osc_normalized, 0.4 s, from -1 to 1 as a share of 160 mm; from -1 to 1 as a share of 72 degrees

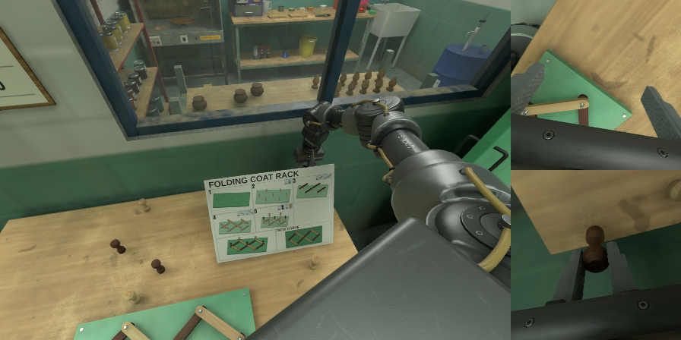R 571 -569 83, 10 -4 -99, 39 92 0, 25. L 331 450 163, 0 0 -100, 99 13 0, 110. Base. Camera 119 -42 768, 59 -36 -72, -52 -85 0

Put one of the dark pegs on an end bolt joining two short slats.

[-0.177, -0.158, 0.315, -0.003, -0.003, 0.253, 1.00, 0.000, 0.000, 0.000, 0.000, 0.000, 0.000, -1.00, 0.000, 0.000, 0.000]
